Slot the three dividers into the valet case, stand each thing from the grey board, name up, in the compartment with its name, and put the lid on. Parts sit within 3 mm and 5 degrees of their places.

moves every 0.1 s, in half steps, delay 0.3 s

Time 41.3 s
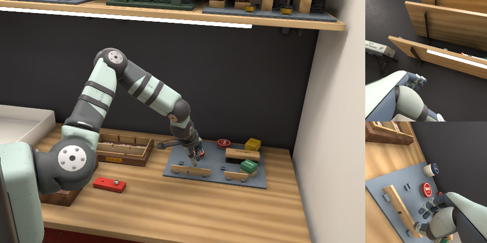C526 R518661501528596497515499599016t513525604i520553606m505554605r491534555e455571474 L313581484582514556547542422081t513510603i518411604m503411605r489410602e276586369

R500528498t500504501i500494500m500495500
R498520498i500494500m500495500
Rt500504500i500493499m500494499
R500502498t500506500i500493500m500494500
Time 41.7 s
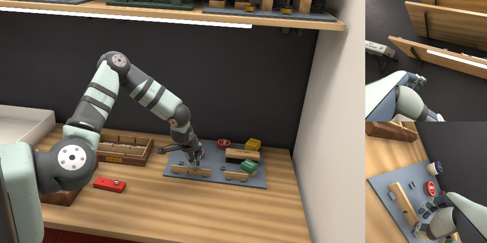C526 R518667501529596497515499599015t513525604i520553606m505553605r491534555e457574475 L313581484582514556547542422081t513510603i518411604m503411605r489410602e276586369

Rt500506500m500495500
Rt500501500i499499500m500495500
Rt500505498i498497498m500499499
Rt501510496i498495498m499498498r500500498
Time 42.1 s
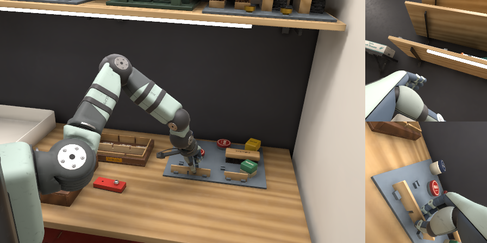C526 R518670501529596497515499599004t513529605i521545606m505547605r491534555e458576476 L313581484582514556547542422081t513510603i518411604m503411605r489410602e276586369

Rt501514494i499494497m499497497
Rt501512495r500500497
R500494498t501512496i498492497m500494497
R500482498r500500498
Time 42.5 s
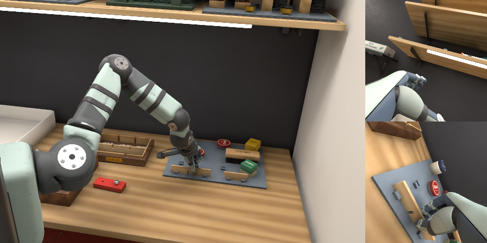C526 R518670501529596497515499599002t513531605i520544606m505545605r491534555e458576476 L313581484582514556547542422081t513510603i518411604m503411605r489410602e276586369

R498468498500496500500r500500498
R492452501500478500500
R484442507500458500500i498493498m499495498r500500498
R467446518500446500500
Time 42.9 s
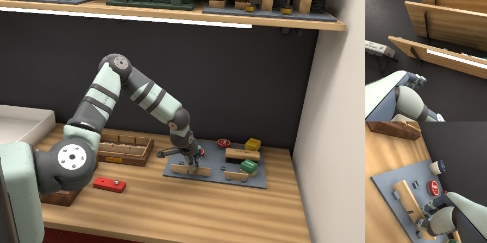C526 R518668501529596496515499599000t513531604i520544606m505545605r491534552e457575476 L313581484582514556547541422081t513510603i518411604m503411605r489410602e276586369

R446456530500442502500r500501498
R423468545500440502500
R406480556500440500500
R400490559500442500500r500501499e469506514
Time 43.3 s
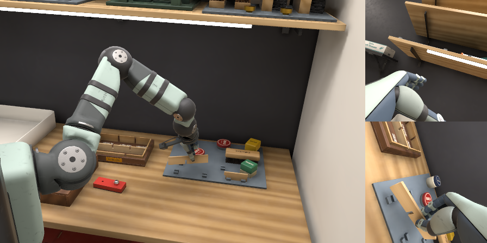C526 R514657504529595504488499599000t512531604i520544606m505545605r491534550e459569471 L313581484582514556547542422081t513510603i518411604m503411605r489410602e276586368

R398496559500444500500e477504509
R400498559500446500500e488500501
R402498560500448502500
R400502559500448502500e495514512
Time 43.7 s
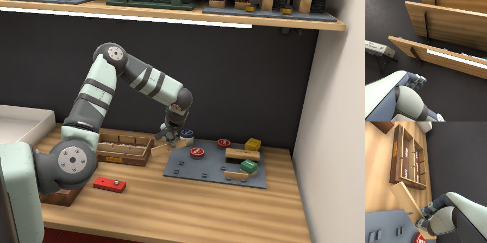C526 R494653516525596516446500584000t512531604i520544606m505545605r491535548e455567471 L313581484582514556547542422081t513510603i518411604m503411605r489410602e276586369

R400508559502448500500e501522516
R418516551502444500500e515536523
R441522536500444500500e537544522
R469522520500456502500e539542517
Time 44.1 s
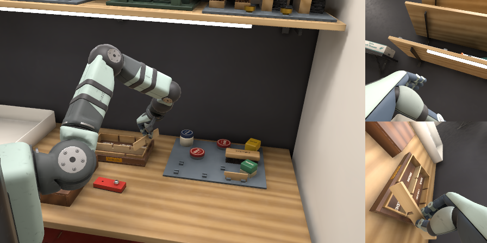C526 R472653530516596524417500556000t512531604i520544606m505545605r491535548e452569472 L313581484582514556547542422081t513510603i518411604m503411605r489410602e276586368

R490518505502472502500e531532510
R498512498e522514503
R498506496500496500500e512504499
R498500498
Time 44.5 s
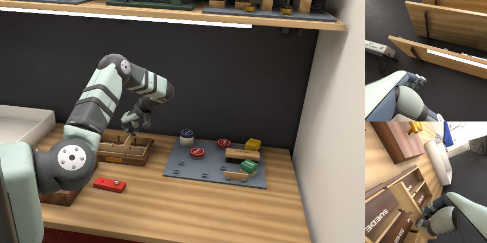C526 R458657539506596529402500520000t512531604i520544606m505545605r491535548e458577476 L313581484582514556547541422081t513510603i518411604m503411605r489410602e276586368

hold
hold
hold
hold
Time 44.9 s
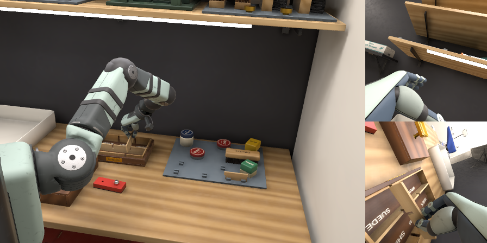C526 R457659539504596529401500514000t512531604i520544606m505545605r491535548e461578476 L313581484582514556547542422081t513510603i518411604m503411605r489410602e276586368

hold
R500498496
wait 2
R498498496498502504500
R498500496495506508500
R500500496495506510500
R500500496497504510500
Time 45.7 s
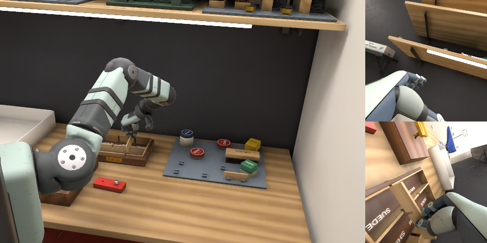C526 R458659539504596529401500514000t512531604i520544606m505545605r491535548e461578476 L313581484582514556547542422081t513510603i518411604m503411605r489410602e276586368

R500502496498502506500
hold
R498500498
hold
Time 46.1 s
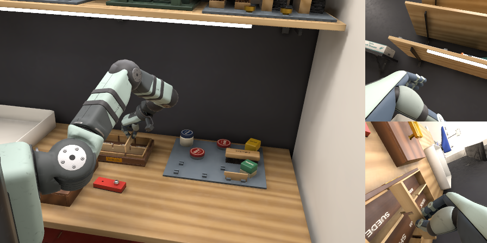C526 R457660539499596526402494517000t512531604i520544606m505545605r491535548e464580476 L313581484582514556547542422081t513510603i518411604m503411605r489410602e276586368

hold
hold
R500502498
R500504498
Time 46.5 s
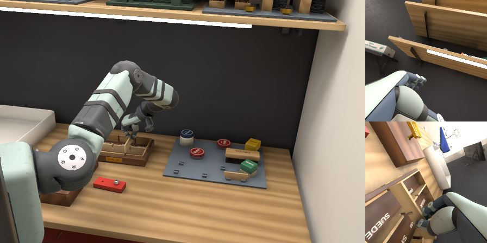C526 R457660539498597525402493518000t512531604i520544606m505545605r491535548e465580476 L313581484582514556547542422081t513510603i518411604m503411605r489410602e276586368

R500506498
R500508498
R500510498
R500510498
R500510498
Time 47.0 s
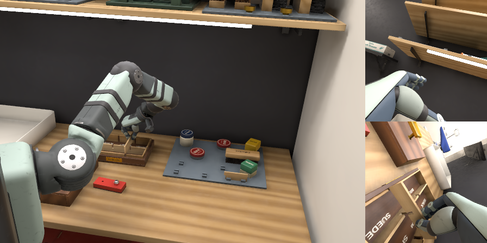C526 R457661539498597525402493518000t512531604i520544606m505545605r491535548e465581477 L313581484582514556547542422081t513510603i518411604m503411605r489410602e276586368

R500510498
R502506500
R502502502
hold
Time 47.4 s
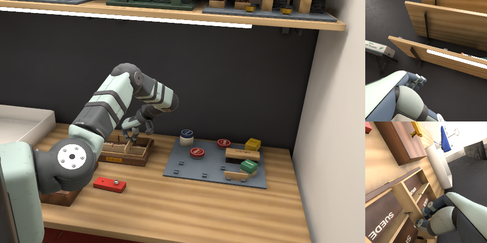C526 R457664539498597525402493518000t512531604i520544606m505545605r491535548e465582477 L313581484582514556547542422081t513510603i518411604m503411605r489410602e276586368

hold
R500498498
hold
hold
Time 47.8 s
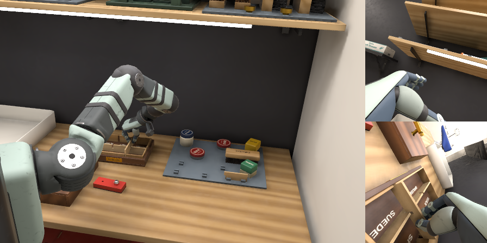C526 R457665539498597525402493518000t512531604i520544606m505545605r491535548e465584478 L313581484582514556547542422081t513510603i518411604m503411605r489410602e276586368

R500504498
R500510496
R500514496
R500514496500502500500
R500512498
R500510498
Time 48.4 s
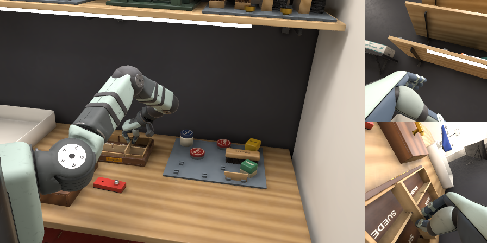C526 R457666539498597526402493518000t512531604i520544606m505545605r491535548e465584478 L313581484582514556547542422081t513510603i518411604m503411605r489410602e276586368

R500506498
R500504496
hold
hold
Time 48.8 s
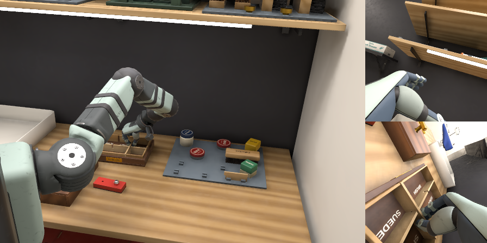C526 R457669539498597526402493519000t512531604i520544606m505545605r491535548e465586479 L313581484582514556547541422081t513510603i518411604m503411605r489410602e276586368

R500500498
Rt502511497i498493497r500501499
Rt502508497i499494497m500496498
Rt501503499i500498499m500499499r500500499
R500498498t500500499i500501500m500501500r500499501
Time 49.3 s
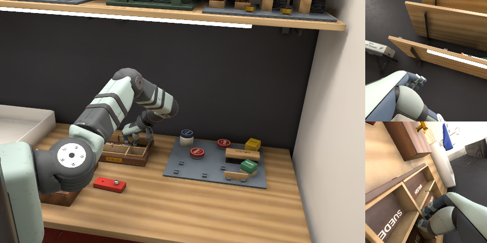C526 R457670539498597526402493519000t512531604i520544606m505545605r491536548e465586479 L313581484582514556547542422081t513510603i518411604m503411605r489410602e276586368

Rt499500500
Rt500499500i499501500m500501500
Ri500501500m500501500
Rt500497500i500503500m500503500
Rt500494500i500508500m500507500r500499502
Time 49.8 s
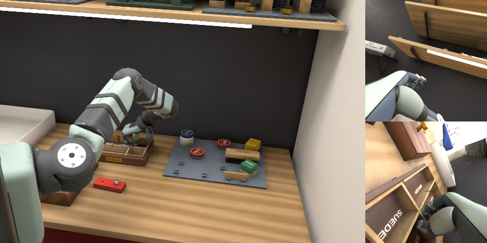C526 R457670539498597525402493519004t512529605i520545606m505546605r491535548e465586479 L313581484582514556547542422081t513510603i518411604m503411605r489410602e276586368

Rt501495500i500508500r500499504
Rt501498500r500499505
Rt501501500r500499505
hold
Rr500500502
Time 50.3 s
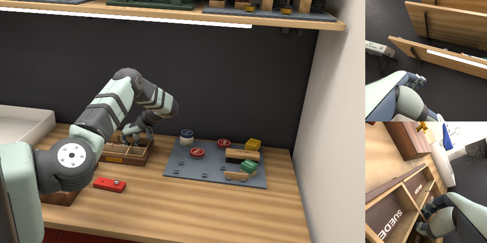C526 R457670539498597525402493519014t512525605i520551606m505552605r491534550e465586479 L313581484582514556547542422081t513510603i518411604m503411605r489410602e276586368

R500490498i500499500
R500476498
R504456494502510500500i500500499
R515436489504530500500
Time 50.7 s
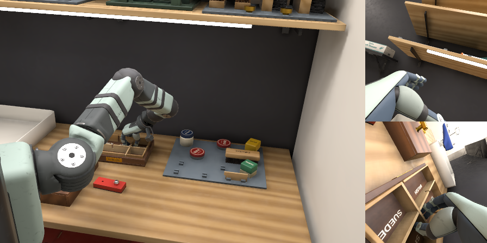C526 R457670539498597525402493519016t513525605i520554606m505553605r491533555e465586479 L313581484582514556547542422081t513510603i518411604m503411605r489410602e276586368

R540430477504544498500i500501500
R573438463504550498500
R597456454504548498500
R607478451502542498500
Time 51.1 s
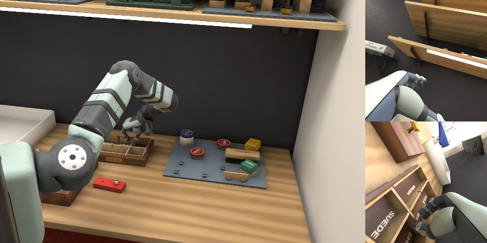C526 R459661538501596527404493529015t513525605i520553605m505553605r491534555e463578475 L313581484582514556547541422081t513510603i518411604m503411605r489410602e276586368

R612492449502540498500
R614498449502542496500
R612498447502542496500
R610498447502542496500
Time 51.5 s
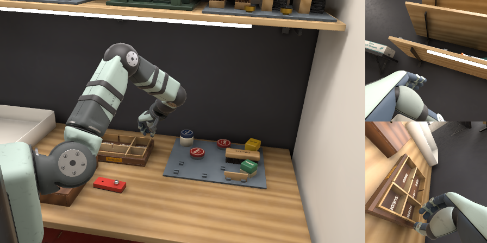C526 R478651529512595527420493560016t513525605i520554606m505553605r491534555e465566466 L313581484582514556547542422081t513510603i518411604m503411605r489410602e276586368

R612500449500542496500
R612500449498542498500
R611498451496542498500
R612500449496540498500e530516494
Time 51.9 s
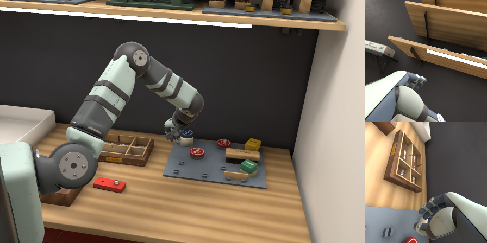C526 R503651518522595524443493582016t513525605i520554606m505553605r491534555e472563460 L313581484582514556547542422081t513510603i518411604m503411605r489410602e276586369

R612504449496538498500e532528504
R611510451496538498500e536532500
R599520456496542498500e532528496
R578532465496544500500e519532513
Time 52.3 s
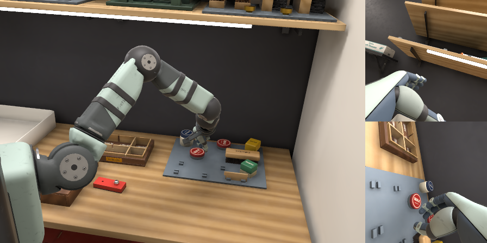C526 R528651506529595513471495596016t513525605i520554606m505553605r491534555e479565457 L313581484582514556547542422081t513510603i518411604m503411605r489410602e276586369

R550536475498538500500e504532526
R523534487498528498500
R506524496498516498500
hold
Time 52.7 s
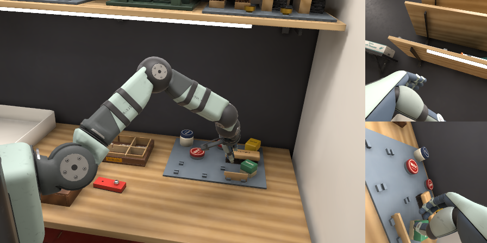C526 R550656497531595501502498600016t513525605i520554606m505553605r491534555e486572457 L313581484582514556546542422081t513510603i518411604m503411605r489410602e276586369

hold
hold
hold
hold
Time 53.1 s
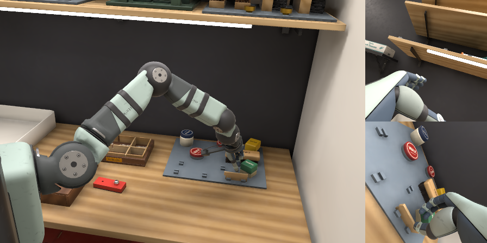C526 R553662495531595495516500599016t513525605i520554606m505553605r491534555e485576461 L313581484582514556547541422081t513510603i518411604m503411605r489410602e276586369

hold
hold
R498498498
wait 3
R500506500
R502516500
R502526498
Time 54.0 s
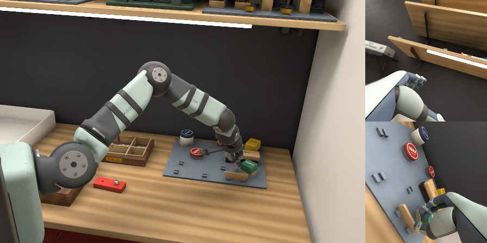C526 R553661495531595495515500599016t513525605i520554606m505553605r491534555e485575461 L313581484582514556547542422081t513510603i518411604m503411605r489410602e276586369

R500530498t500502500i500497500m500499500
R498526498t500506500i500494500m500495500
R500520496
Rt500505500i500494500m500495500
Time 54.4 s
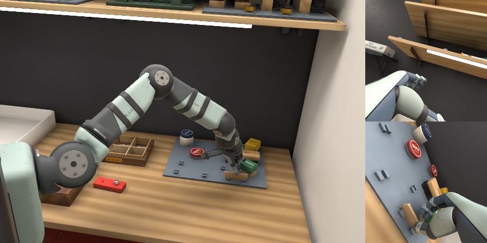C526 R553666496531595495515500599015t513525605i520554606m505553605r491534555e486578461 L313581484582514556547542422081t513510603i518411604m503411605r489410602e276586369

Rt500505500i500494500m500495500
R498498498t500505500i500494500m500495500
Rt500501500i500498500m500497500
Rt501506498i499496498m500499499
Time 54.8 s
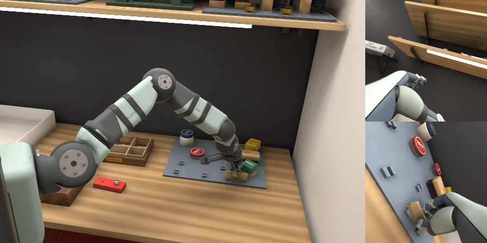C526 R553670496531595495515500599004t513531605i520547606m505548605r491534555e488580461 L313581484582514556547542422081t513510603i518411604m503411605r489410602e276586369

Rt501511496i498495498m500497498r500500498
Rt502515494i499495497m500496497
R500498498m500497498r500500497
Rt502513495i499495497
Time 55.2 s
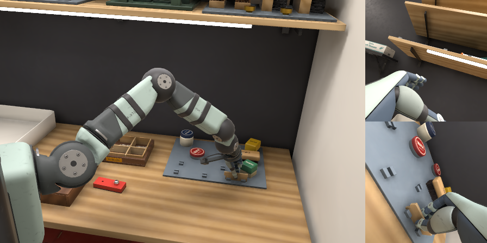C526 R553670496531595496515500599002t512531605i520544606m505546605r491534555e488580461 L313581484582514556547542422081t513510603i518411604m503411605r489410602e276586369

Ri499495497r500500498
R500490498i499496498r500500498
R500474498
R494450500502494500500i499496498r500500498
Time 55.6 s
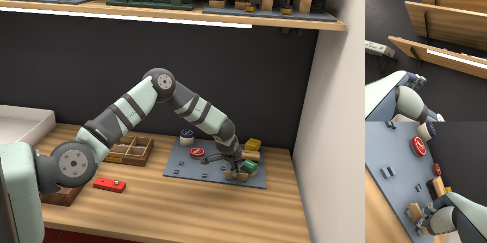C526 R553670496531595495515500599001t513531605i520544606m505545605r491534552e488580461 L313581484582514556547542422081t513510603i518411604m503411605r489410602e276586369

R488428501500482500500
R465424512500468500500i499497498r500501498
R428434527500454500500
R401454538500452500500
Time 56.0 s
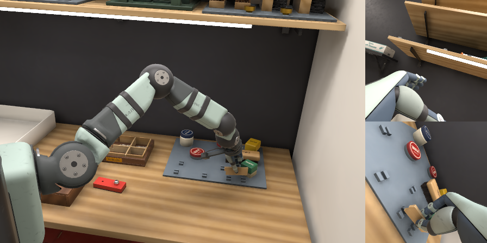C526 R552662496531595497512499599001t512531605i520543606m505546605r491534550e486577461 L313581484582514556547542422081t513510603i518411604m503411605r489410602e276586369

R387474545500460500500
R383490548500462502500t503514495i499497498r500501499
R383496548500460502500
R385498546500460500500
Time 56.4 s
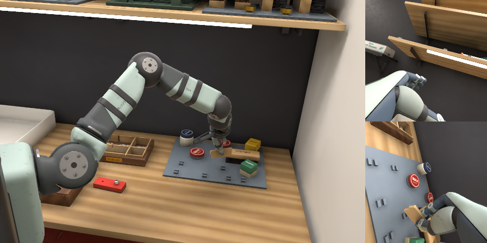C526 R536650503532595507480499598001t512531605i520543606m505546605r491535548e479570460 L313581484582514556547542422081t513510603i518411604m503411605r489410602e276586369

R383498546500460500500
R383500546500460502500
R383500548500458502500
R385498548500458500500
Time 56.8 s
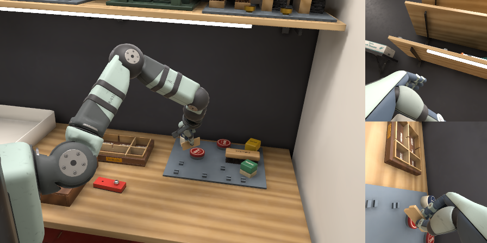C526 R510649515528595516452500588000t512531605i520543606m505546605r491536547e467566465 L313581484582514556547542422081t513510603i518411604m503411605r489410602e276586369

R385498546500460500500
R385498546502460502500t504514495i499497498
R385498548502460502500
R385502548500462500500
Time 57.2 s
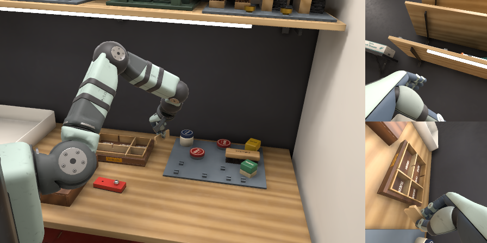C526 R484650526522595523427500569000t512531605i520543606m505546605r491536547e456566469 L313581484582514556547541422081t513510603i518411604m503411605r489410602e276586369

R385506548500466500500
R395516543500464500500
R413528536500460500500
R442534524502462502500
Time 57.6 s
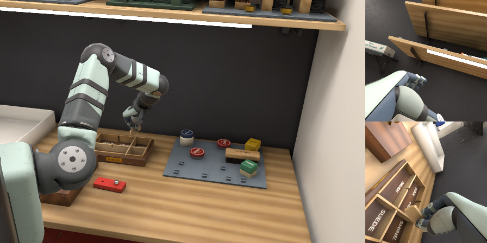C526 R458650538514595529411500545001t512531605i519543606m505546605r491536547e447568473 L313581484582514556547542422081t513510603i518411604m503411605r489410602e276586368

R473532512502472502500e525536520
R494524502502484500500
R500512498
hold
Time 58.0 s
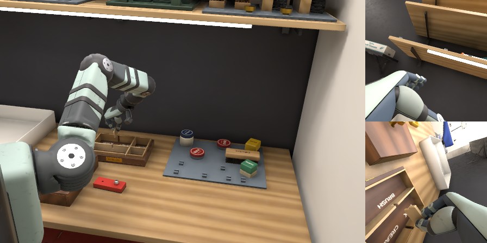C526 R441656545506595531402500518001t512531605i519543606m505546605r491536547e444577478 L313581484582514556547541422081t513510603i518411604m503411605r489410602e276586368

hold
hold
Rt505514495i499497498
hold
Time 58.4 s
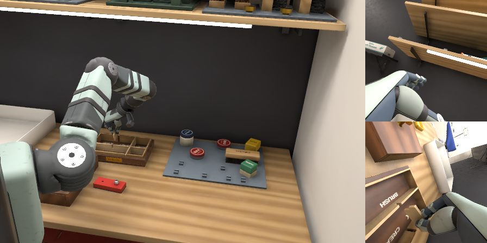C526 R440659546505595532401500514001t512531605i519543606m505546605r491536547e447579480 L313581484582514556547542422081t513510603i518411604m503411605r489410602e276586368

hold
hold
R502500496
hold
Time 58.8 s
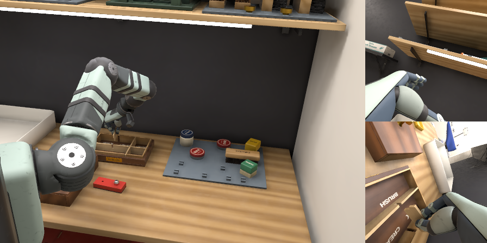C526 R441659546505595532401500514001t512531605i519543606m505546605r491536547e447579480 L313581484582514556547542422081t513510603i518411604m503411605r489410602e276586368

hold
hold
R498500496498508502500
R498502496498514504500
R498502496500516506500
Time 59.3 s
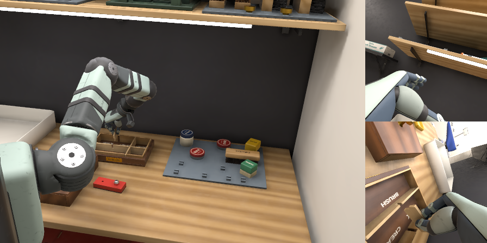C526 R441659545505595532401500514001t512531605i519543606m505546605r491536547e447579480 L313581484582514556547542422081t513510603i518411604m503411605r489410602e276586368

R498502496500516506500
R500502496500510502500
hold
R500500498
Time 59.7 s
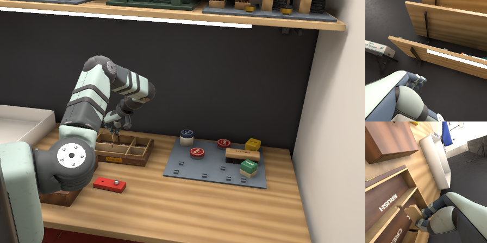C526 R440660545505595531403497524001t512531605i519543606m505546605r491536547e446578479 L313581484582514556547542422081t513510603i518411604m503411605r489410602e276586368

hold
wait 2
R500500498500502502500
R500504498
R502506498
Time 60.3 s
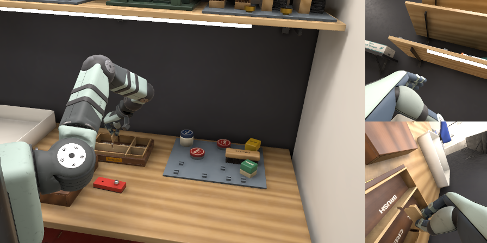C526 R440660545505595531404497527001t512531605i519543606m505546605r491536547e445578479 L313581484582514556547542422081t513510603i518411604m503411605r489410602e276586368

R502508498
R500508498
R500508498
R500510498
